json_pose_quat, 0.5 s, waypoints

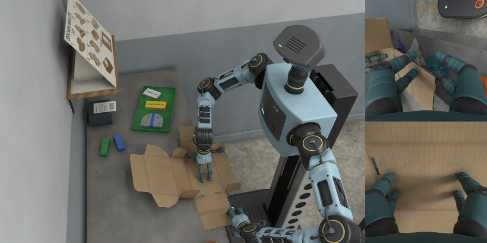R 369 -38 15, 0 0 -100, -2 100 0, 104, tips 19 -60 131, 19 60 131, -19 60 132, -19 -60 131. L 299 221 -3, 2 -71 -70, -1 70 -71, 30, tips 19 23 131, 19 -23 131, -19 -23 131, -19 23 131. Base. Camera 624 830 1249, -13 -69 -72, -98 20 -1
{"right": {"position": [0.369, -0.038, 0.015], "rotation": [0.002, -0.011, 1.000, 0.000], "gripper": 0.104, "thumb": [0.019, -0.060, 0.131], "index": [0.019, 0.060, 0.131], "middle": [-0.019, 0.060, 0.132], "ring": [-0.019, -0.060, 0.131]}, "left": {"position": [0.299, 0.221, -0.003], "rotation": [0.005, -0.009, 0.923, -0.385], "gripper": 0.030, "thumb": [0.019, 0.023, 0.131], "index": [0.019, -0.023, 0.131], "middle": [-0.019, -0.023, 0.131], "ring": [-0.019, 0.023, 0.131]}, "base": [0.000, 0.000, 0.000]}

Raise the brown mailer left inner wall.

{"right": {"position": [0.368, -0.038, 0.011], "rotation": [0.001, -0.011, 1.000, -0.001], "gripper": 0.102, "thumb": [0.019, -0.059, 0.132], "middle": [-0.019, 0.059, 0.132], "ring": [-0.019, -0.058, 0.131]}, "left": {"position": [0.300, 0.222, 0.030], "rotation": [0.005, -0.010, 0.923, -0.384]}}
